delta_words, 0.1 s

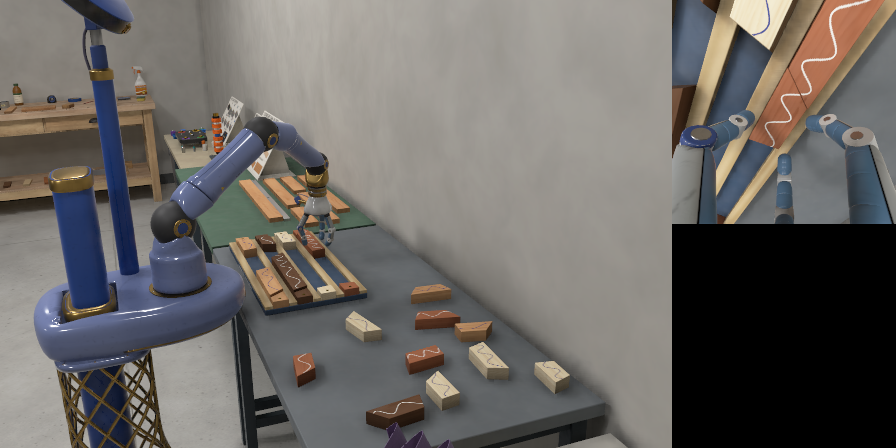R -81 737 2047, -2 100 0, 95 1 32, 63, tips 0 -46 149, 31 19 148, -31 19 148. Base. Camera 807, -1 32 95, 100 3 0

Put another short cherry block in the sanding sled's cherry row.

R up 13 near 22 cw 1 tipleft 1 open 14t500498499i508504500m492504499 B500500500
